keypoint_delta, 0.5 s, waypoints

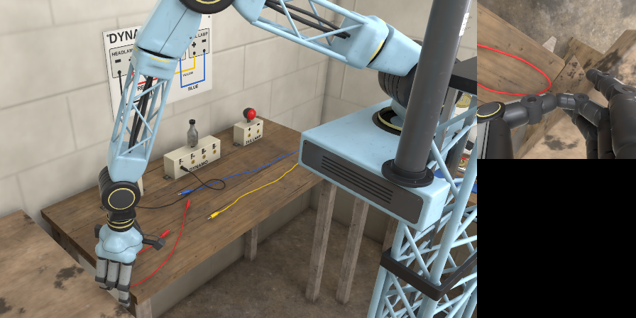R -261 795 782, -7 100 4, -21 2 -98, 0, tips 0 -11 153, 30 55 186, 0 7 158, -30 21 182. Base. Camera 1692, 1 50 87, 100 -3 0

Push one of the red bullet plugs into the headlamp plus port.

R489504482497500497497500497t500506497i500551485m500490493r500585488 B500500500
